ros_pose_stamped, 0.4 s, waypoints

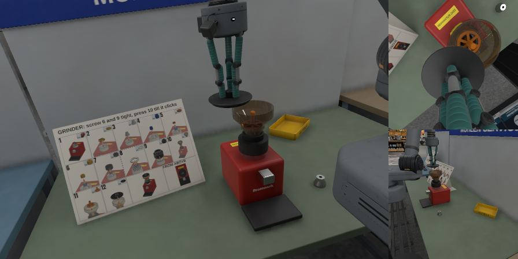R 424 249 345, 0 -1 -100, 0 -100 1, 22. Base. Camera -139 465 542, 88 -18 -44, -25 -96 -12
pose: {position: {x: 0.4243, y: 0.2492, z: 0.3449}, orientation: {x: 1.000, y: 0.000, z: -0.002, w: 0.006}}
gripper: {position: 0.0223}
base: {forward: 0.0000, left: 0.0000, turn_left: 0.000}

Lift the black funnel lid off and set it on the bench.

pose: {position: {x: 0.4275, y: 0.3434, z: 0.2724}, orientation: {x: 1.000, y: -0.003, z: 0.004, w: 0.002}}
gripper: {position: 0.0125}
base: {forward: 0.0000, left: 0.0002, turn_left: 0.000}
